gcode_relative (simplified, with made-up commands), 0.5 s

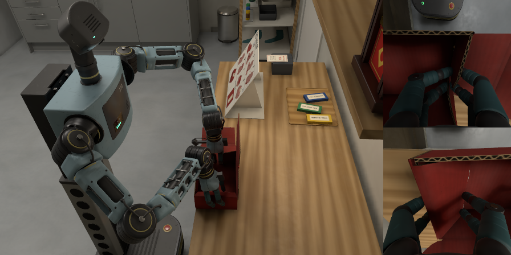R 456 -88 48, 27 0 -96, -4 100 -1, 50, tips 19 -32 131, 19 34 131, -19 32 131, -19 -31 131. L 434 103 33, 6 1 -100, -7 100 1, 0, tips 18 17 133, 19 3 120, -19 -3 128, -19 11 130. Base. Camera 549 -808 1033, -17 73 -66, 98 16 -8

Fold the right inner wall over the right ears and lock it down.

T1 G91 G1 X9.2 Y-5.8 Z-3.8 A1.2 B-19.7 C-1.8 S51.2
T1 M100 (middle) 0.0 -6.5 0.1
T1 M100 (ring) 0.0 -5.5 0.0
